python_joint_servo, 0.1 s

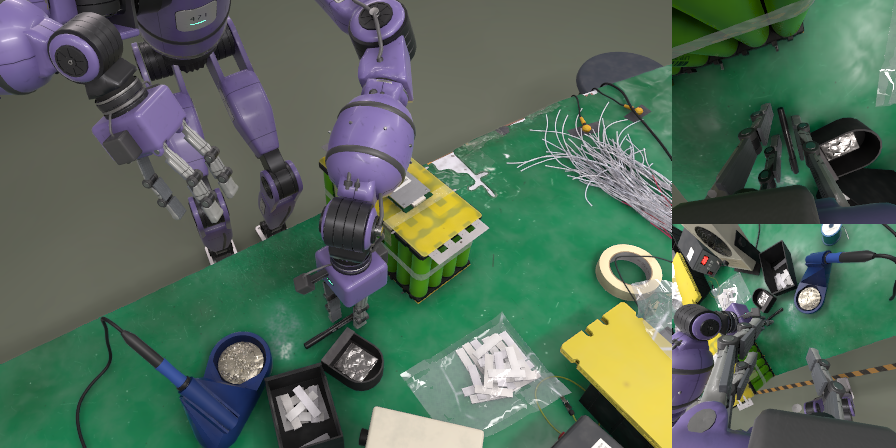R joints 141 90 -90 116 -82 66 -82, 622 -162 288, 41 23 -88, -54 -72 -44, 74. L joints 120 35 -94 52 101 -75 141, 746 20 20, 0 0 -100, 99 15 0, 24. Torso joints 316. Camera 1231 -202 954, -57 24 -79, 44 90 -5
right.servo_j([2.456, 1.567, -1.568, 2.022, -1.430, 1.157, -1.440])
right.gripper.move(0.074)
left.servo_j([2.095, 0.613, -1.635, 0.914, 1.769, -1.313, 2.456])
left.gripper.move(0.024)
torso.move(0.316)

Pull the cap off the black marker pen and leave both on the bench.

left.gripper.move(0.000)
